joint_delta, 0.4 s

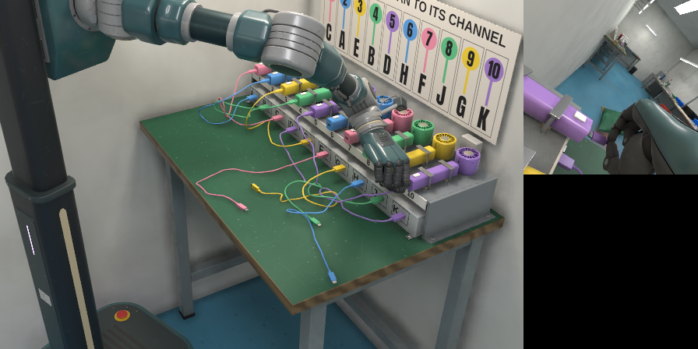R joints 85 74 -124 83 -128 88 -43, 362 -627 115, -15 -24 -96, -39 -88 28, 0, tips 15 40 107, 19 52 109, 7 45 62, -10 43 55, -22 42 50. Torso joints 796. Base. Camera -665 -1125 892, 64 54 -55, 65 -76 0

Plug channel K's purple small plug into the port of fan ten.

R497488503481506495492501t504511494i502490494m500500500r500500500l500500500 B500500500
